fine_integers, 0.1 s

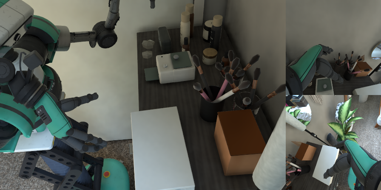R 321 -273 301, 69 39 -61, 12 -89 -43, 96, tips 15 -12 123, 21 106 124, 4 106 125, -13 107 122, -28 104 102. L 537 185 352, 28 -75 -60, -96 -19 -22, 96, tips 15 12 123, 21 -106 124, 4 -106 125, -13 -107 122, -28 -104 102. Camera 464 -636 756, -5 68 -73, 99 -3 -10
32108,-27344,30089,-24643,793,-10457,9600,1492,-1200,12307,2112,10562,12425,393,10631,12533,-1256,10666,12164,-2816,10434,10224,53718,18515,35235,18385,-16921,11201,9600,1501,1195,12310,2112,-10563,12425,397,-10616,12531,-1257,-10692,12153,-2815,-10437,10222

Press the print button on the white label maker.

32117,-27351,30048,-24643,793,-10457,9600,1492,-1200,12307,2112,10562,12425,393,10431,12533,-1256,10666,12164,-2816,10434,10224,53739,18519,35186,18385,-16921,11201,9600,1501,1195,12310,2112,-10563,12425,397,-10616,12531,-1257,-10692,12153,-2815,-10437,10222
